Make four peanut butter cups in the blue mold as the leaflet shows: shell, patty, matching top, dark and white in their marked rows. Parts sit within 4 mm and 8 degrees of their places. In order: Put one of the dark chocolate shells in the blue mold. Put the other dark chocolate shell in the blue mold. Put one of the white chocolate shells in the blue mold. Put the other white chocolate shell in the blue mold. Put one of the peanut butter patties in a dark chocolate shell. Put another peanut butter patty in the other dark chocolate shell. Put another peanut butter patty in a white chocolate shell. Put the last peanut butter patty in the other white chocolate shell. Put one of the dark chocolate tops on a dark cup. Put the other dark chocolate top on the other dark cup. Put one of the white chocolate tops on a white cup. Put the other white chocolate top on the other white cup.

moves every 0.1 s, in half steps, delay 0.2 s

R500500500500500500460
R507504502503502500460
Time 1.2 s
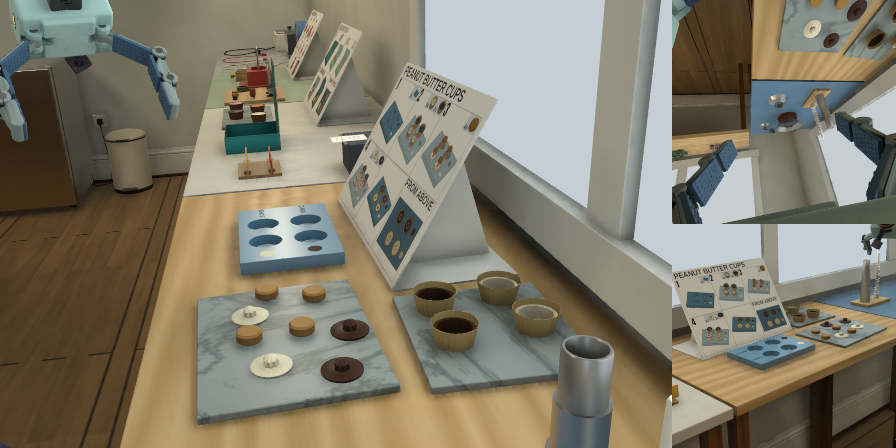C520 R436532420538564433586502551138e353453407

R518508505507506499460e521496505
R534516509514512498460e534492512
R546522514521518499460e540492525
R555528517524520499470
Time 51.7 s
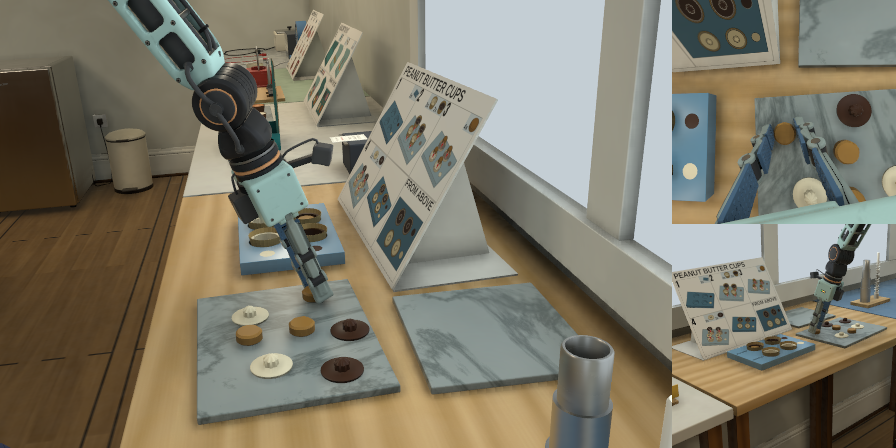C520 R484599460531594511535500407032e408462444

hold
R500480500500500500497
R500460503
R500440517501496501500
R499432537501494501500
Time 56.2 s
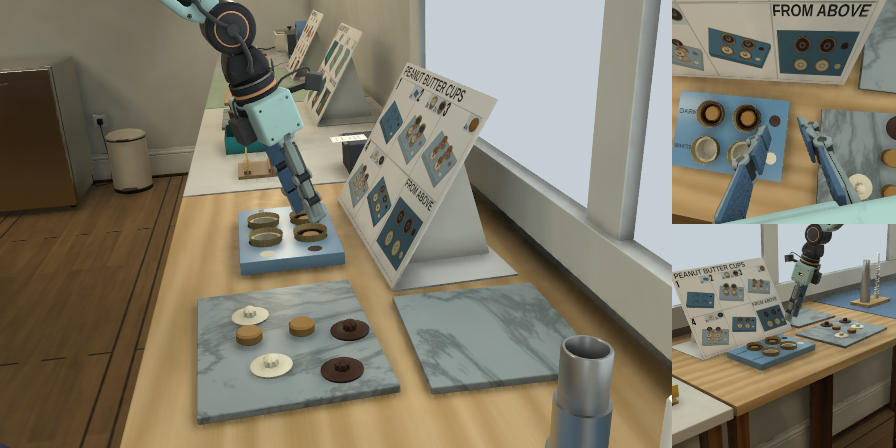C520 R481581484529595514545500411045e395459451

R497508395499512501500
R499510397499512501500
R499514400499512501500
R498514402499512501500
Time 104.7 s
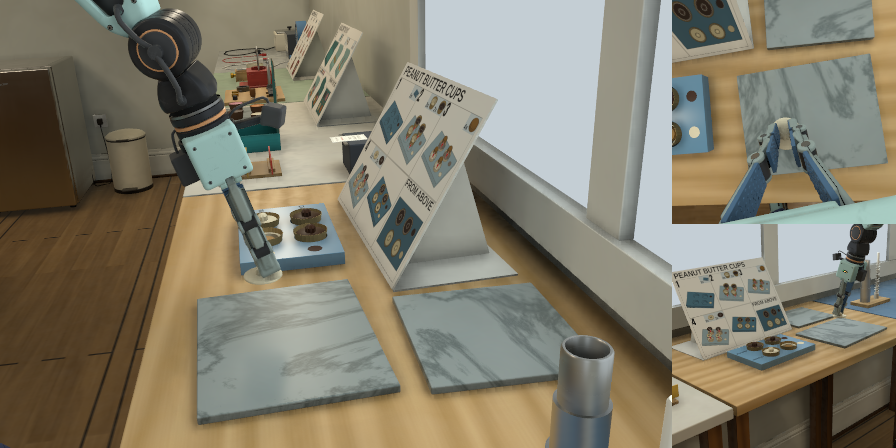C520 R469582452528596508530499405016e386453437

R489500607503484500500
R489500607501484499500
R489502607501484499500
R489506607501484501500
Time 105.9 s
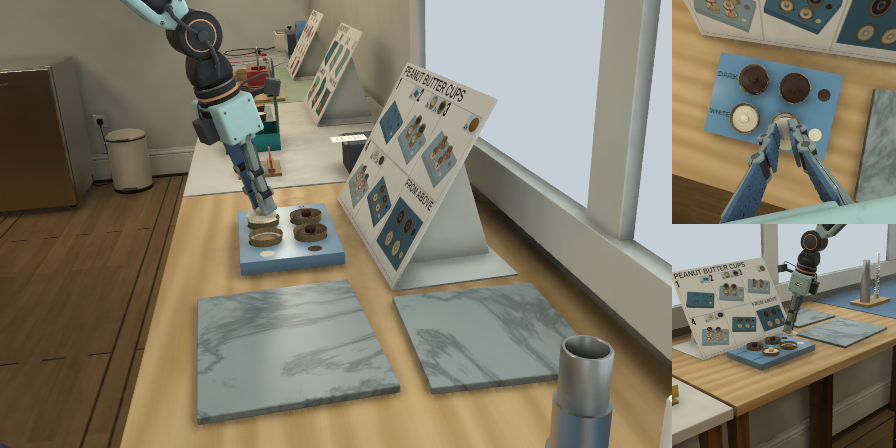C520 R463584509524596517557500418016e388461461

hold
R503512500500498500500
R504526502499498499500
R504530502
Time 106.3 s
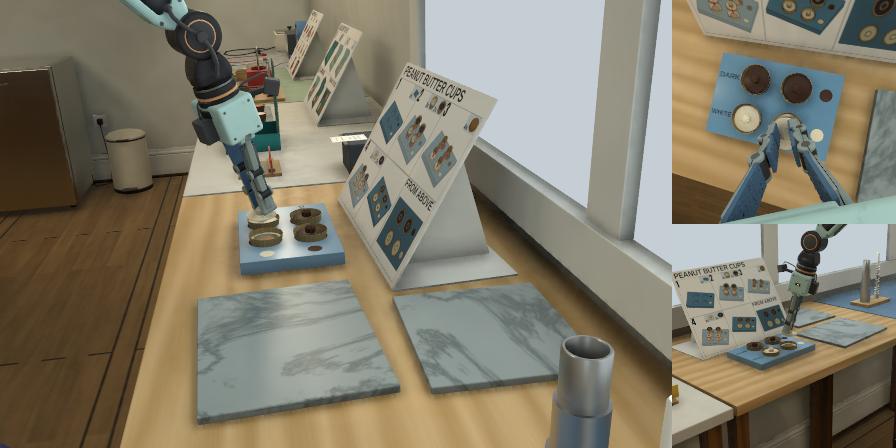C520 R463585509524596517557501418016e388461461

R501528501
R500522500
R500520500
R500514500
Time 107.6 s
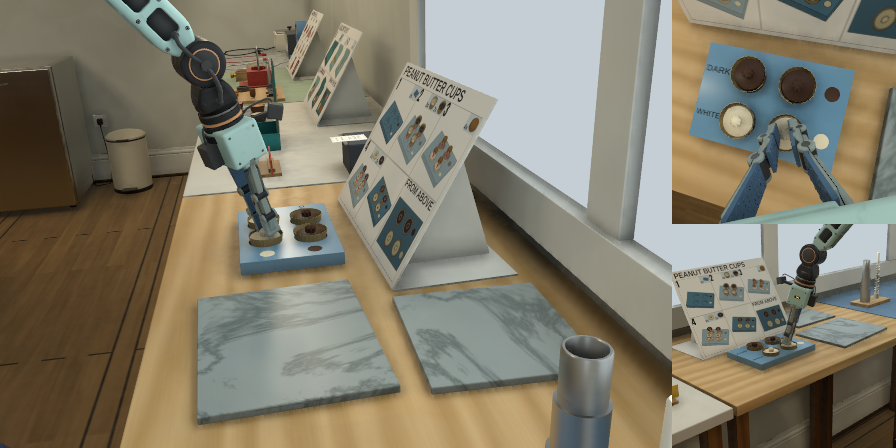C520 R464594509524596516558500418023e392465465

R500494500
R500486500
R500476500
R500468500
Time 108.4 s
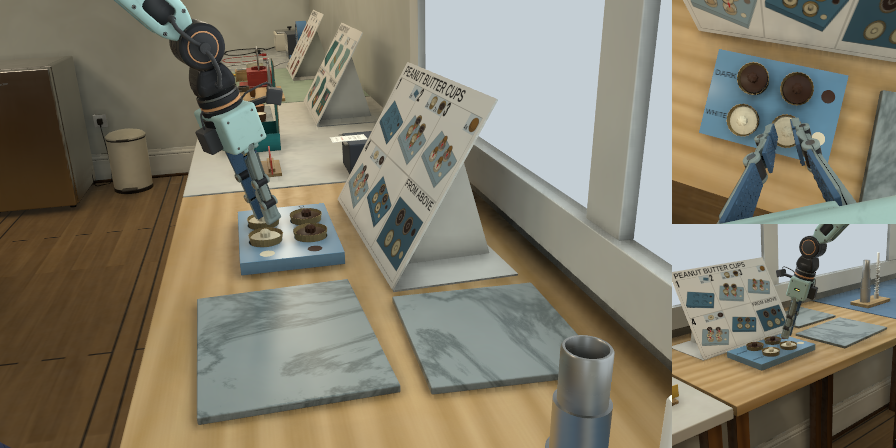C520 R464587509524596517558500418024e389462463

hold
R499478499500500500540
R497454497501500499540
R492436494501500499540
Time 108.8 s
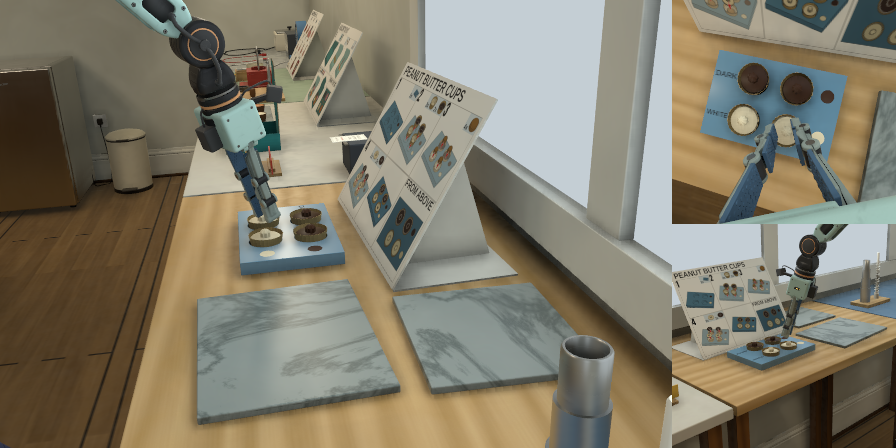C520 R464586509524596516558500418024e388462462

R488432490500500500540
R488438490499500501536
R489450491
R492462494
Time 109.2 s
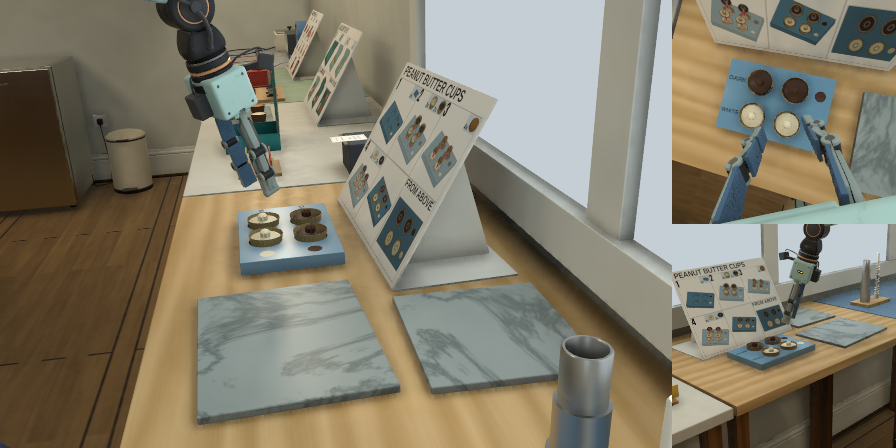C520 R462571507524595517558500418072e382457453

R493476496500500500500
R496488498
hold
hold
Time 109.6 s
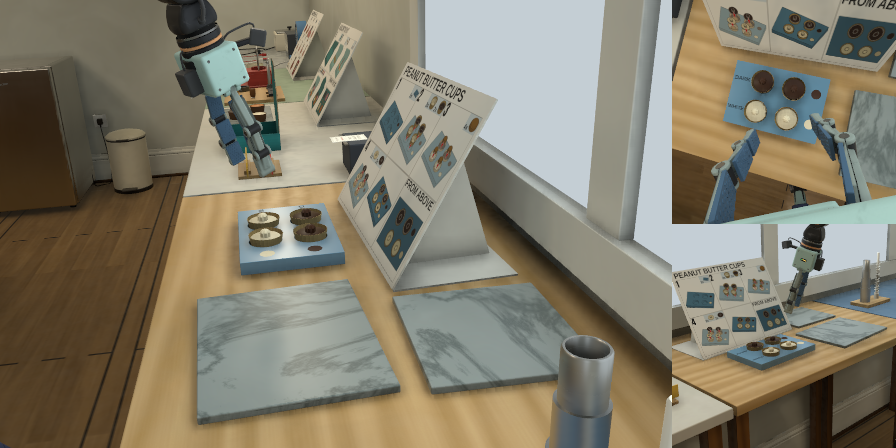C520 R460565506524596517558500418080e380455449

hold
hold
hold
hold
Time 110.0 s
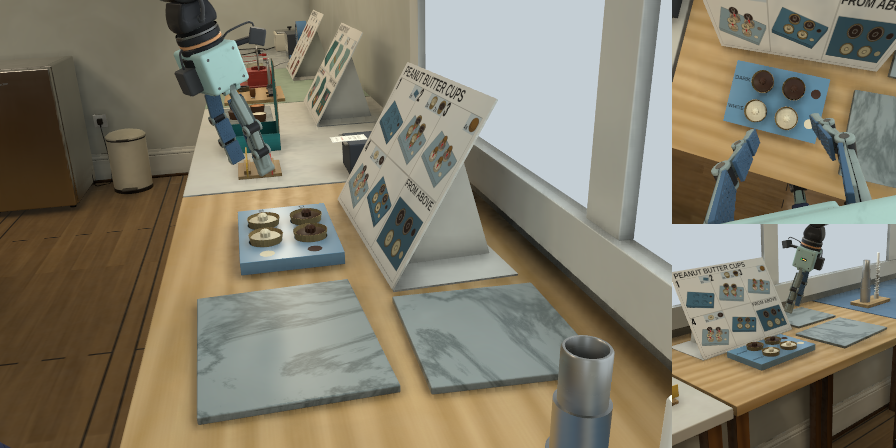C520 R460565506524596517558500418080e380455449

hold
hold
hold
hold
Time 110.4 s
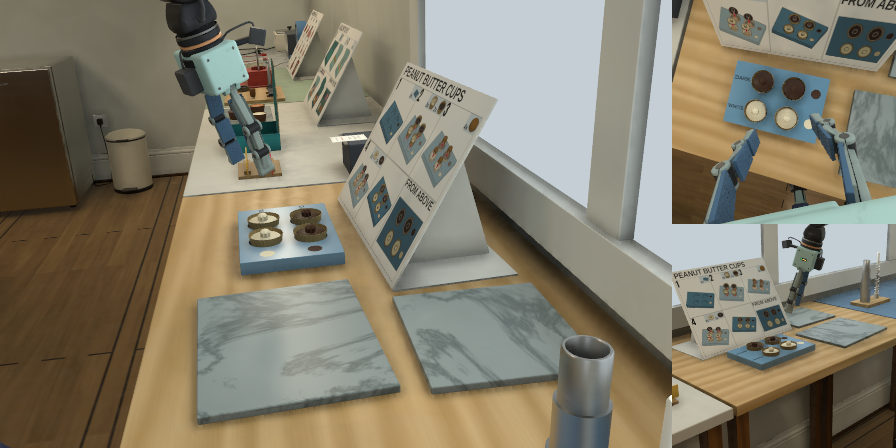C520 R460565506524596517558500418080e380455449

done
